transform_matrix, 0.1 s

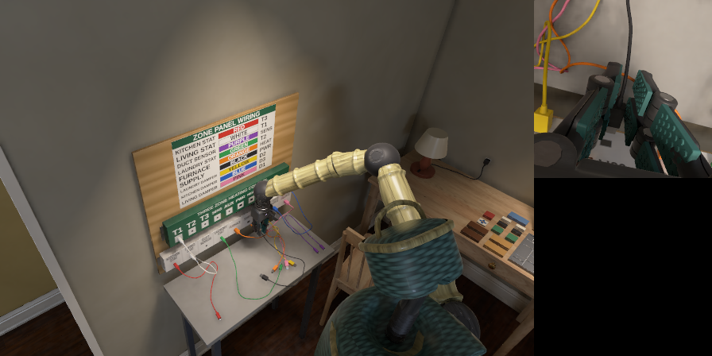R 805 51 142, 5 2 -100, -36 93 0, 15. Camera -235 454 1332, 72 -29 -63, -34 -94 5
matrix: -0.932 -0.358 0.054 0.805 -0.357 0.934 0.022 0.051 -0.059 0.001 -0.998 0.142; gripper: 0.015

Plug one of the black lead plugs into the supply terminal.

matrix: -0.932 -0.356 0.064 0.815 -0.356 0.934 0.024 0.055 -0.069 -0.001 -0.998 0.139; gripper: 0.008
